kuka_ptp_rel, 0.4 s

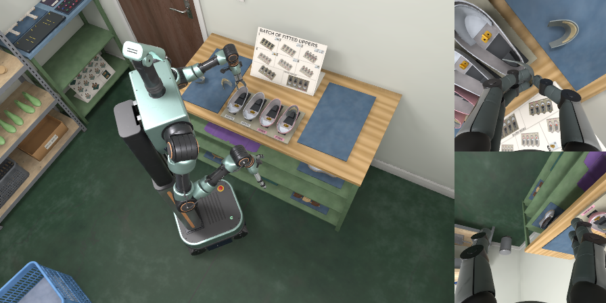R joints -21 9 140 7 -97 -67, 362 -254 200, 37 0 -93, 26 96 10, 126, tips 0 -75 146, 12 74 147, -12 74 147. L joints 7 25 100 20 -101 -91, 467 384 143, 9 9 -99, 7 99 10, 2, tips 0 12 145, 12 -8 146, -12 -8 147. Torso joints 910. Base. Camera 157 -976 1726, 5 50 -86, 94 -33 -14

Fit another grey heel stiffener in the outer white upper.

R: PTP_REL {A1 0.01, A2 -0.12, A3 0.01, A4 -0.09, A5 -0.03, A6 -0.09}
L: PTP_REL {A1 0.28, A2 -6.21, A3 -0.59, A4 -7.09, A5 1.62, A6 -34.29}
L: GRIP(0.0)
